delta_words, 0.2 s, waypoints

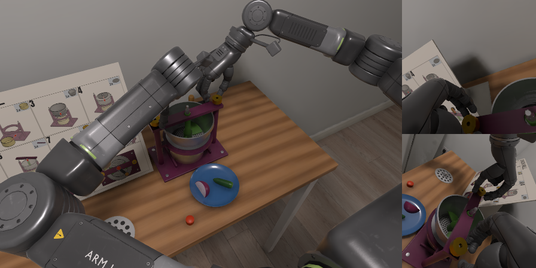R 49 480 573, -2 100 2, -88 -1 -48, 21, tips 15 31 124, 17 73 126, 6 62 124, -10 40 65, -21 39 59. L -104 480 476, 0 100 0, 76 0 -65, 27, tips 15 -22 125, 23 -65 126, 6 -65 125, -10 -40 66, -21 -39 60. Base. Camera 666, 2 75 67, 100 -2 0

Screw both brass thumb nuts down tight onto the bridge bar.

R right 8 up 1 near 17 tipnear 1 cw 22 tipright 1 close 21t502515496i506491498m499493498r500500497l500500498 L right 2 up 2 near 3 cw 25 close 18t501483496i500505498m500504498r500500497l500499497 B499500500
